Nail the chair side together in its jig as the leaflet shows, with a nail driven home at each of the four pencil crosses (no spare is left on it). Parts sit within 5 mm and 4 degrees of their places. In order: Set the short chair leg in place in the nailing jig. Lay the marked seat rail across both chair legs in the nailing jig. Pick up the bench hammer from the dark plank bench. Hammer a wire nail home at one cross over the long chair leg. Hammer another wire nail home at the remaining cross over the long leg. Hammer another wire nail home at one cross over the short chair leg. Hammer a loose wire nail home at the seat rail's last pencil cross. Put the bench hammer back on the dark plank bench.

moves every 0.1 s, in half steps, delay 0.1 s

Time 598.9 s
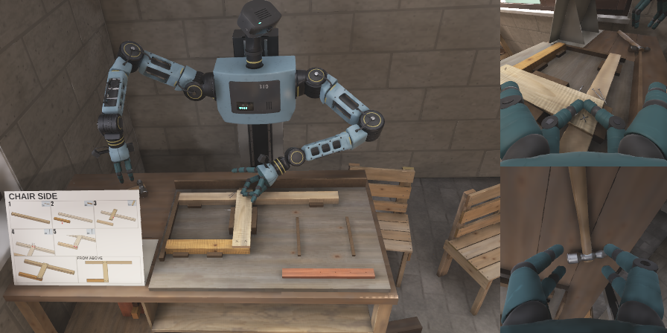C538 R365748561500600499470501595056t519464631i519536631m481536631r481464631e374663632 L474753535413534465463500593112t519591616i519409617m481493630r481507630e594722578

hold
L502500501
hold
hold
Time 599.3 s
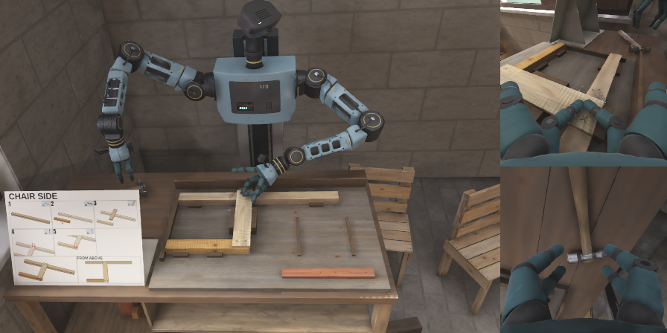C538 R365748561500600499470501595056t518464631i519536631m481536631r481464631e374663632 L474753535413534464462500593112t519591616i519409617m481493630r481507630e594722579

L502500501
hold
hold
L502500501
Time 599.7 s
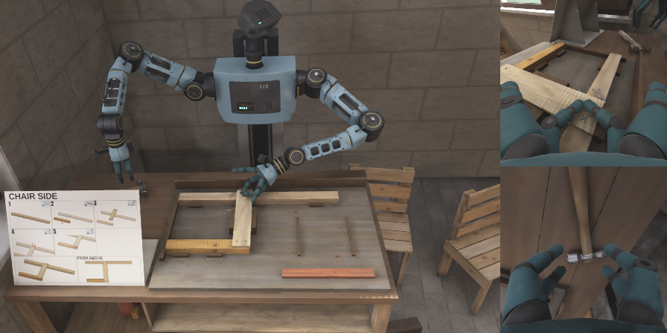C538 R365747561500600499470501595056t518464631i519536631m481536631r481464631e374663632 L474753535413534464462500593112t519591616i519409617m481493630r481507630e594722578

hold
hold
hold
L500500503500496500500
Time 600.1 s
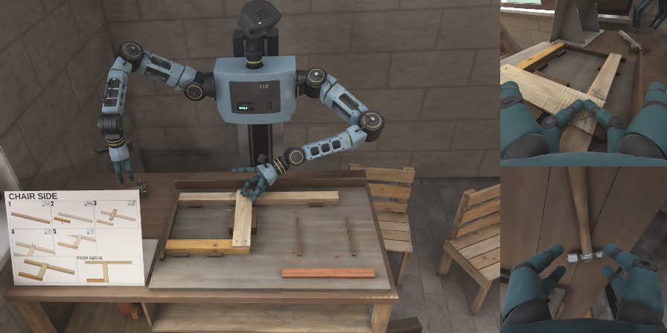C538 R365747561500600499470501595056t518464631i519536631m481536631r481464631e374663632 L474753535413534464462500593112t519591616i519409617m481493630r481507630e594722578

L500500503500490500500
L499500504501482498500e493554523
L502500504501478498500e487568531
L502500504501474498500m500503499r500497499e483574535
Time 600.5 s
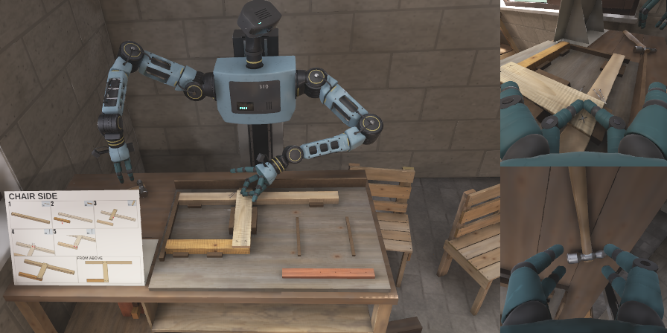C538 R365748561500600499470501595056t519464631i519536631m481536631r481464631e374663632 L474753535417535457454500589112t519591616i519409617m481494630r481506629e593729582

L502500504501474498500m500505498r500495499e476572537
L499500504501474498500m500506498r500494499e466580542
L500500503501476498500m500507498r500494499e452598562
L503500503501488498500m500507497r500495498e464576554
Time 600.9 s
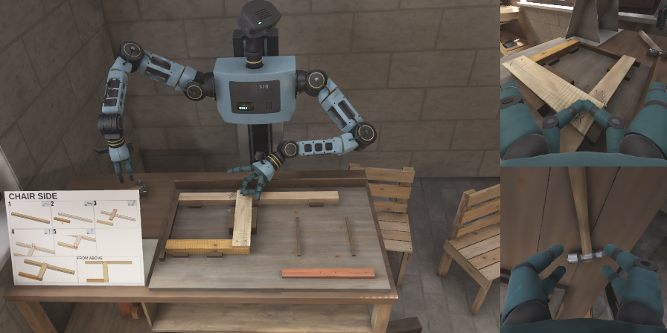C538 R365748561500600499470501595056t518464631i519536631m481536631r481464631e374663632 L474753535424537446442500581112t519591616i519409617m481495629r481504630e588743589

L506502500500500500500m500504498r500498498
L504502501500514500500m500501499r500499499
L503500500500520500500r500500499
L504498498500518500500m500499500r500500499
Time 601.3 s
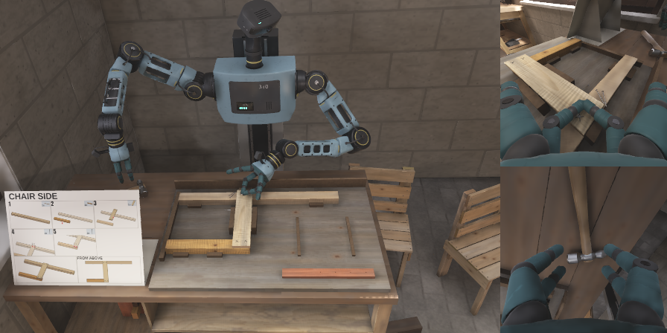C538 R365748561500600499470501595056t518464631i519536631m481536631r481464631e374663632 L474753535422537450446500584112t519591616i519409617m481496629r481504629e587745591

L504494498500514500500
L504490501499510502500
L502488501499510502500
L497490503499516502500r500499500
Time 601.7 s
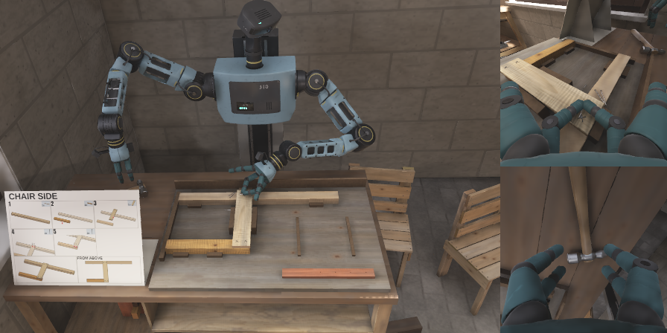C538 R365748561500600499470501595056t519464631i519536631m481536631r481464631e374663632 L475752535419537455451500587112t519591616i519409617m481494629r481506629e589742589

L493494502500524500500
L490496502499532502500
L492498501500536503500
L493498499500538503500
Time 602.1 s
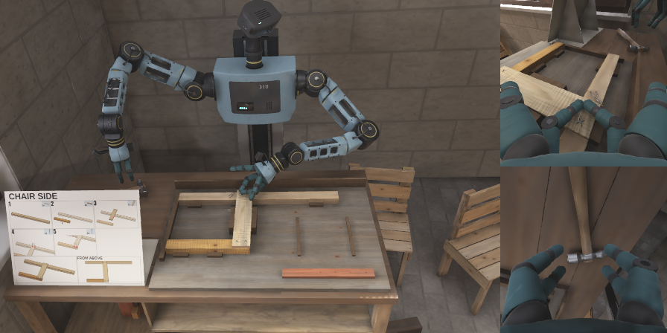C538 R365748561500600499470501595056t519464631i519536631m481536631r481464631e374663632 L472751536412536471468500595112t519591616i519409617m481493630r481507630e591732582

L493498496500536503500
L491496498500536503500
L489496501500538503500
L490496502500534503500
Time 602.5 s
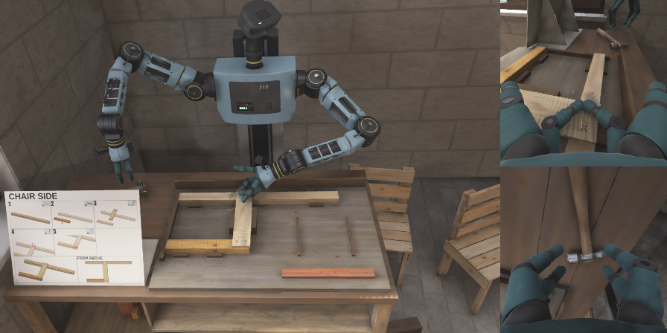C538 R365748561500600499470501595056t519464631i519536631m481536631r481464631e374663632 L471751535407536491490500600112t519591616i519409617m481493630r481507630e589728577

L492496503499528504500
hold
L499498504499508502500
hold
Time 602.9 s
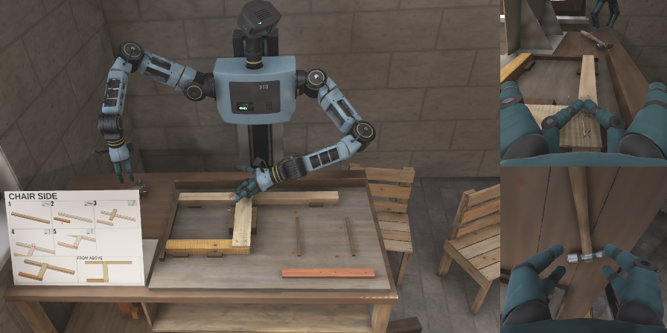C538 R365748561500600499470501595056t519464631i519536631m481536631r481464631e374663632 L469751536406534502502500600112t519591616i519409617m481493630r481507630e585731577

L502498501
L502498501
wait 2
L502500501500494500500
L501502498500490500500
L500504497500490500500
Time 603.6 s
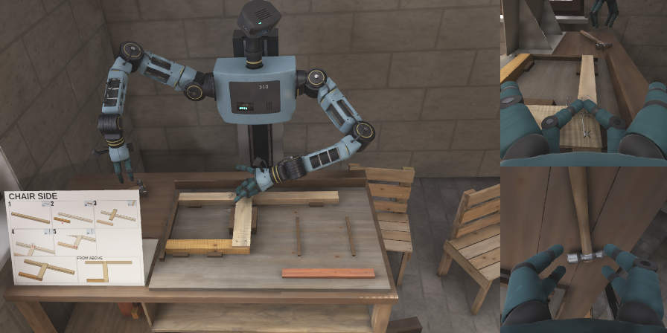C538 R365748561500600499470501595056t518464631i519536631m481536631r481464631e374663632 L469751536406534501501500600112t519591616i519409617m481493630r481507630e586731577

L500506497500492500500
L501506498500494500500
L503506500
L505506504
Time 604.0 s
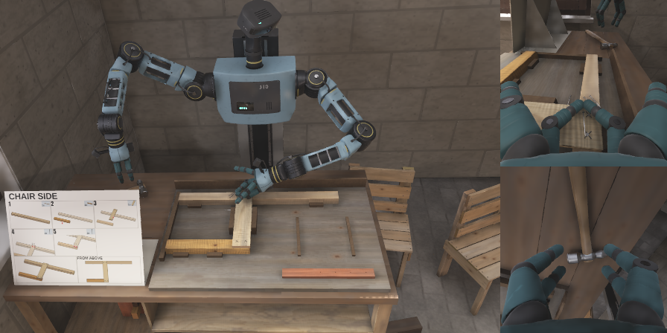C538 R365748561500600499470501595056t518464631i519536631m481536631r481464631e374663632 L469752535406534497497500600112t519591616i519409617m481493630r481507630e586731577

L506504505
L507502504
L509500502
L510498503
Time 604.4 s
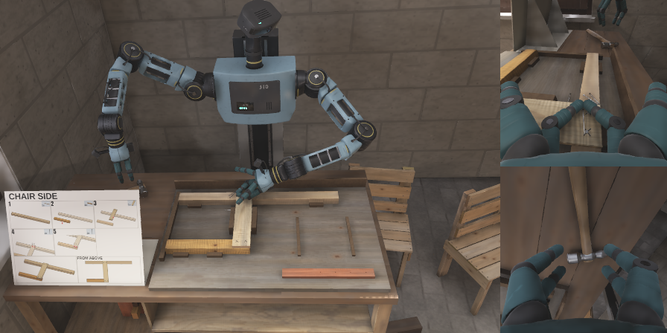C538 R365748561500600499470501595056t519464631i519536631m481536631r481464631e374663632 L470753535406534496496500600112t519591616i519409617m481493630r481507630e587731578

L510498503
L510498503
L510500503r500497499
L511500502500504500500m500501500r500497499
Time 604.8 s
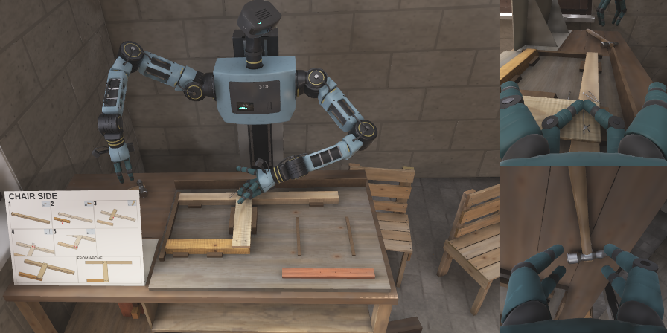C538 R365748561500600499470501595056t519464631i519536631m481536631r481464631e374663632 L471753536406534497496500600112t519591616i519409617m481495629r481505629e588731578

L513500503r500496499
L513498503499506502500
L513500503499506502500
L511500502500506500500r500499499
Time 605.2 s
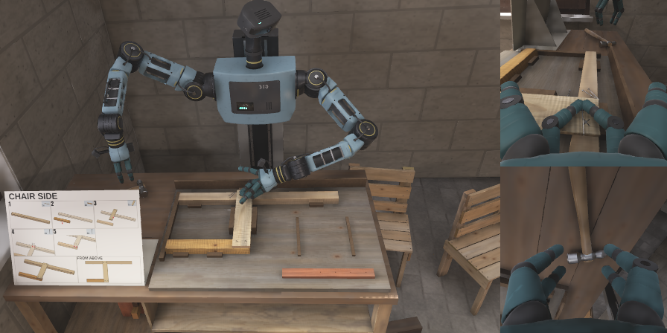C538 R365748561500600499470501595056t518464631i519536631m481536631r481464631e374663632 L473753536406534498498500600112t519591616i519409617m481493630r481504629e589731579

L511500502500506500500r500500499
L510498503r500501499
L507498504500504500500r500501500
L506498502m500502499
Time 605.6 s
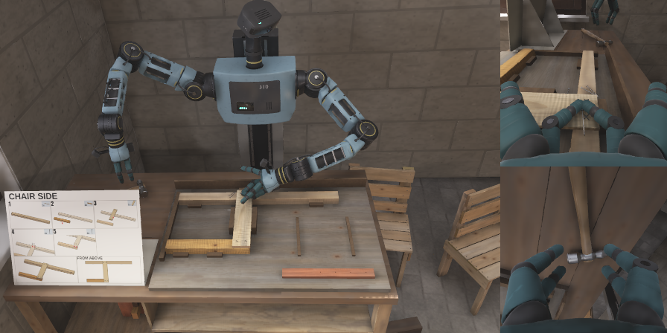C538 R365748561500600499470501595056t519464631i519536631m481536631r481464631e374663632 L475753536406534502502500600112t519591616i519409617m481494630r481504629e589732580

hold
hold
hold
L503500503
L506500502
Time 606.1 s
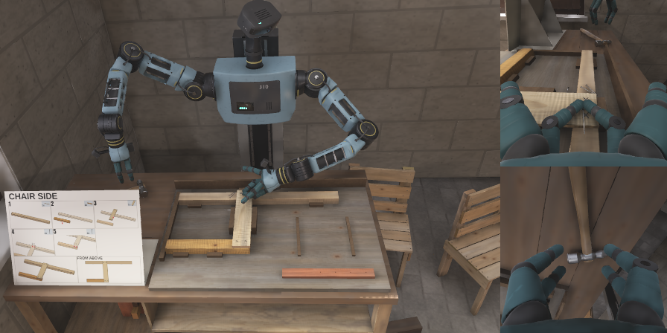C538 R365748561500600499470501595056t518464631i519536631m481536631r481464631e374663632 L475753536406534503503500600112t519591616i519409617m481493630r481506629e589732580

L507500501
L509500502
L509500502
L509500502
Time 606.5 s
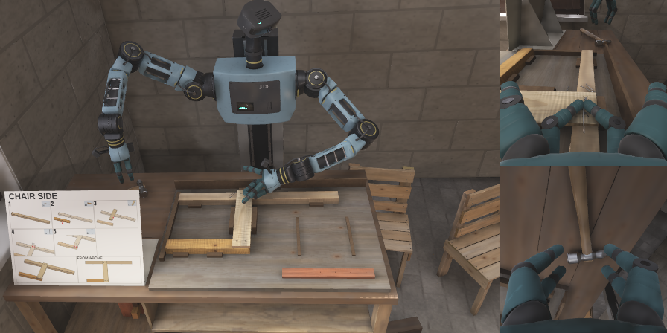C538 R365748561500600499470501595056t519464631i519536631m481536631r481464631e374663632 L476753536406534503503500600112t519591616i519409617m481494630r481506629e590732580

L509498502m500503499
L509498502m500504498r500499500
L509500502r500498500
L509500502m500505498r500497500
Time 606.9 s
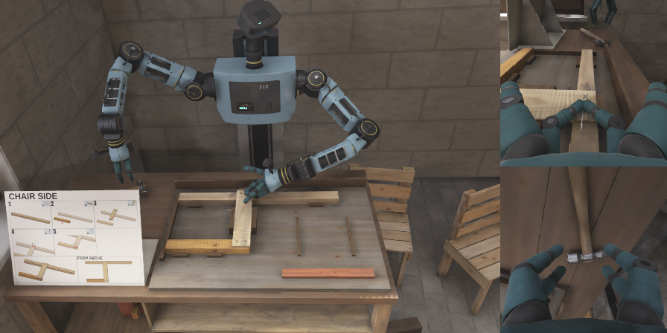C538 R364748561500600499470501595056t518464631i519536631m481536631r481464631e374663632 L477753536406534503503500600112t519591616i519409617m481495629r481506629e590732581

Lm500505497r500496499
L507500501r500495498
L506502502m500504498r500495497
L506502502m500503499r500497498
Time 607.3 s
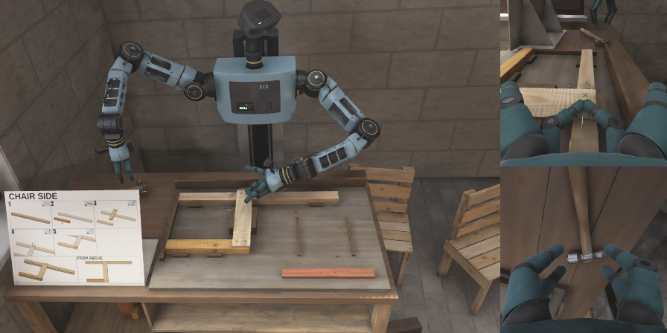C538 R365748561500600499470501595056t519464631i519536631m481536631r481464631e374663632 L478752536406534503503500600112t519591616i519409617m481497628r481505630e591732581

L506502502m500501500r500498498
Lm500500501r500498499
L504500501r500498499
Lm500500501
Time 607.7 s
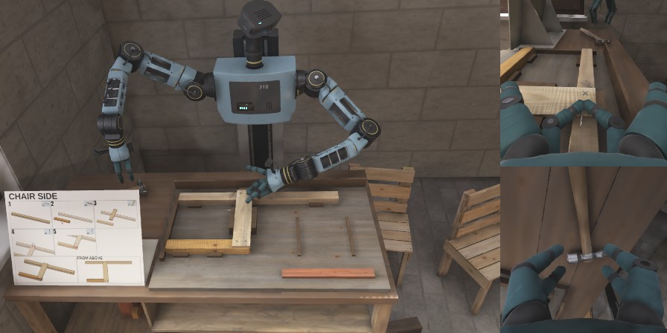C538 R365748561500600499470501595056t519464631i519536631m481536631r481464631e374663632 L479753536406534503503500600112t519591616i519409617m481495629r481506629e591732582

Lm500500499
Lr500498499
Lr500498499
Lm500501499
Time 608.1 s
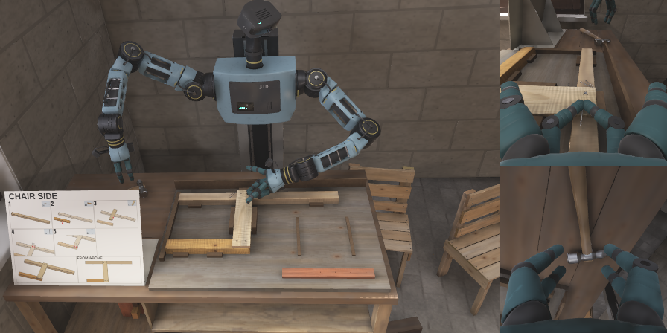C538 R365748561500600499470501595056t518464631i519536631m481536631r481464631e374663632 L479753536406534503503500600112t519591616i519409617m481495629r481505629e591732582

Lr500498499
hold
L502498501m500502500
L500496503m500502501r500499500
L500492503r500500501
L497490503500502500500m500502500
L493490502500504500500m500501499r500499500
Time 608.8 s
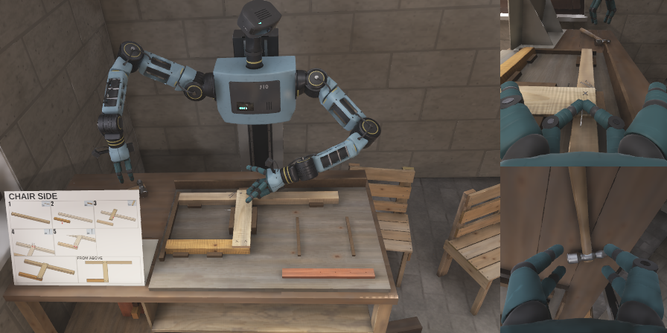C538 R365748561500600499470501595056t518464631i519536631m481536631r481464631e374663632 L479752536406534503503500600112t519591616i519409617m481494630r481505629e591731581

L486494501500508500500
L483498501500510500500
L483500504499510502500
L487502502
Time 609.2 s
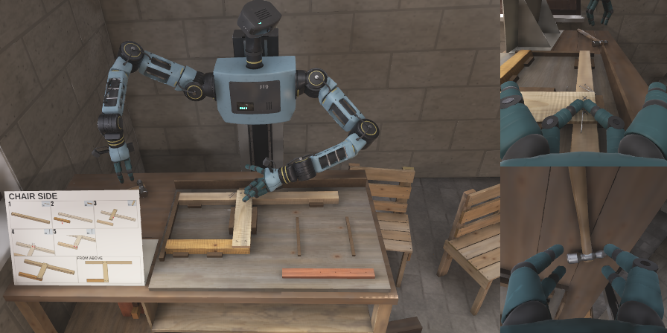C538 R365748561500600499470501595056t519464631i519536631m481536631r481464631e374663632 L476751536406534507508500600112t519591616i519409617m481493630r481506630e588732579

L495504503500504500500e492498493
L499506502
L502506501
hold
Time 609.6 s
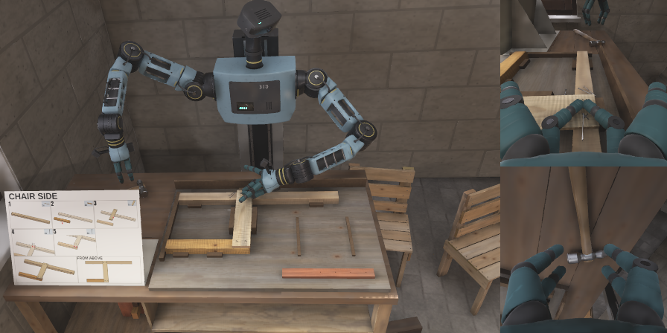C538 R365747561500600499470501595056t518464631i519536631m481536631r481464631e374663632 L475752536406534510510500599112t519591616i519409617m481493630r481506630e587732578

hold
hold
L503496503
L503494503
L504490501
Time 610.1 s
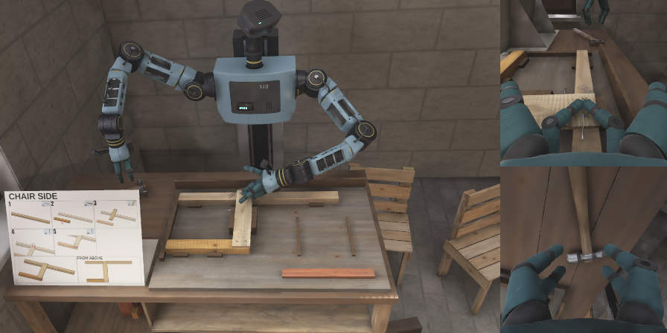C538 R365748561500600499470501595056t519464631i519536631m481536631r481464631e374663632 L475753536407534510510500599112t519591616i519409617m481493630r481506630e587732578

L507488501500500503500
L516490500
L525494498500502506500
L531498498500502506500
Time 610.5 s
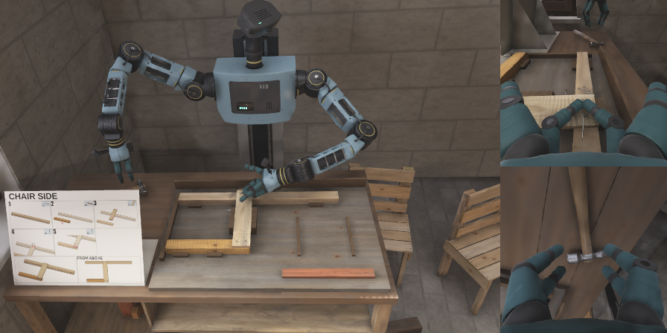C538 R365748561500600499470501595056t518464631i519536631m481536631r481464631e374663632 L477751536406533510510500599112t519591616i519409617m481493630r481506630e588732579

L534500497499504507500
L534500497500504506500
L534498497500504506500
L528500498500502506500
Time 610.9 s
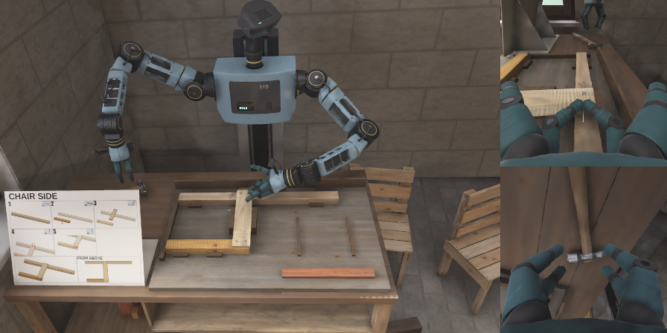C538 R365747561500600499470501595056t519464631i519536631m481536631r481464631e374663632 L481751536405530512512500599112t519591616i519409617m481493630r481506630e590732581

L521500500
L513500500500502503500
hold
hold
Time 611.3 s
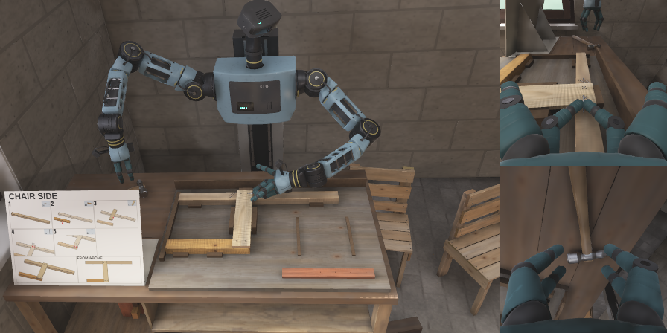C538 R365747561500600499470501595056t518464631i519536631m481536631r481464631e374663632 L486751535405527513514500599112t519591616i519409617m481493630r481506630e592733583

hold
Lm500493501r500508501
hold
Lm500494501
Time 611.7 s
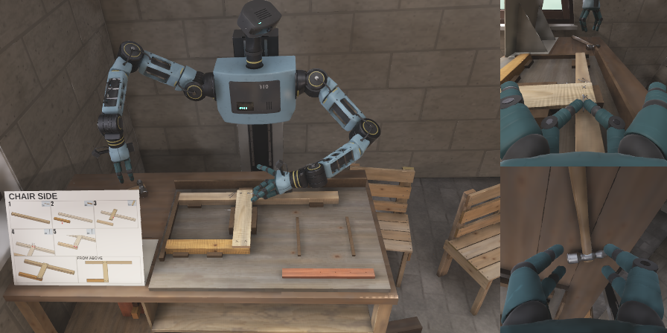C538 R365748561500600499470501595056t518464631i519536631m481536631r481464631e374663632 L486751535405527513514500599112t519591616i519409617m481489631r481511631e591733583

hold
Lr500501500
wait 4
L502502501
L502506501
L502510501
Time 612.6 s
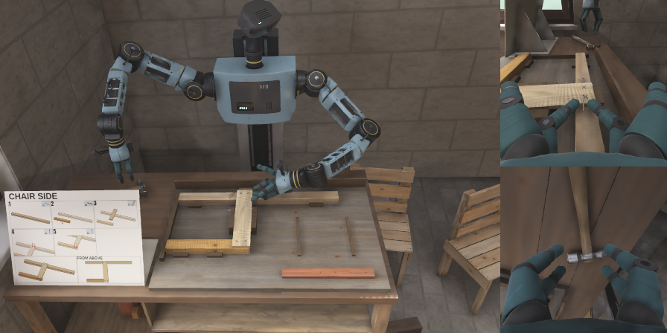C538 R365747561500600499470501595056t518464631i519536631m481536631r481464631e374663632 L486751535405527513514500599112t519591616i519409617m481486631r481514631e591733583

L502512501
L502512501
L502510501
L502508501
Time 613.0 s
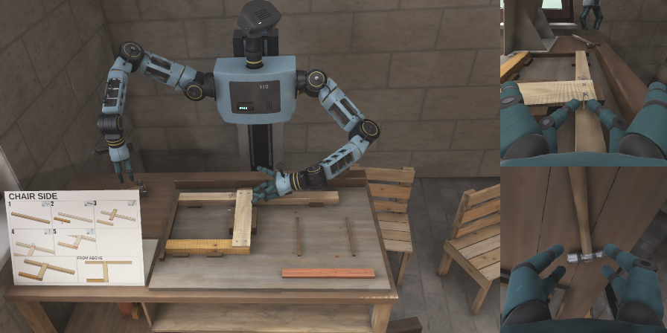C538 R365748561500600499470501595056t519464631i519536631m481536631r481464631e374663632 L486753535405527513514500599112t519591616i519409617m481486631r481514631e591734583

L500506503
L502504504
L503504503
hold
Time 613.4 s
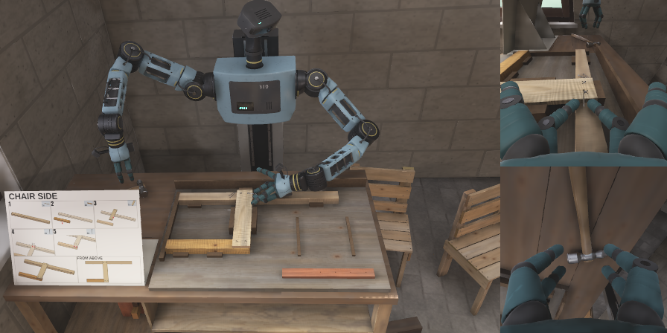C538 R365748561500600499470501595056t518464631i519536631m481536631r481464631e374663632 L486754535405527513514500599112t519591616i519409617m481486631r481514631e591735583

L502500501
hold
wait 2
Lm500506500r500494500
hold
